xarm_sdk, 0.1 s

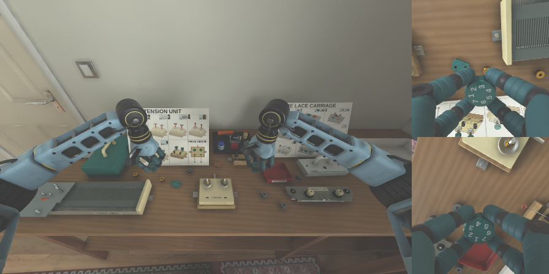R 466 -188 181, 0 0 -100, 88 47 0, 8, tips 18 -13 130, 19 11 131, -19 14 131, -19 -15 131. L 463 200 184, 0 0 -100, 12 99 0, 9, tips 19 13 131, 19 -13 130, -19 -14 131, -19 15 131. Base. Head 0 40. Camera 138 -1 597, 76 0 -65, 0 -100 0
right.set_servo_cartesian([466.2, -188.1, 181.2, -179.9, -0.2, 117.8])
right.set_gripper_position(59)
right.move_thumb(18.5, -13.2, 130.5)
right.move_index(18.6, 10.7, 130.7)
right.move_middle(-18.6, 14.4, 130.6)
right.move_ring(-18.6, -15.0, 131.2)
left.set_servo_cartesian([463.4, 199.9, 183.8, -179.8, -0.1, 173.0])
left.set_gripper_position(72)
left.move_thumb(18.5, 12.6, 131.1)
left.move_index(18.6, -13.0, 130.5)
left.move_middle(-18.6, -13.7, 131.0)
left.move_ring(-18.6, 15.1, 130.8)
base.move(0.0, 0.0, 0.0)
head.move(0.0, 40.1)

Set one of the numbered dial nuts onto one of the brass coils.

right.set_servo_cartesian([472.5, -143.1, 167.8, -180.3, 0.0, 119.3])
right.set_gripper_position(0)
right.move_thumb(18.7, -10.9, 129.6)
right.move_index(18.6, 6.3, 129.0)
right.move_middle(-18.6, 9.9, 129.2)
right.move_ring(-18.6, -9.7, 129.6)
left.set_servo_cartesian([463.8, 200.7, 183.5, -179.6, -0.1, 173.0])
left.set_gripper_position(0)
left.move_thumb(18.8, 10.3, 129.7)
left.move_index(18.6, -9.8, 129.4)
left.move_middle(-18.6, -8.9, 129.2)
left.move_ring(-18.6, 10.3, 129.0)
base.move(0.0, -0.3, 0.0)
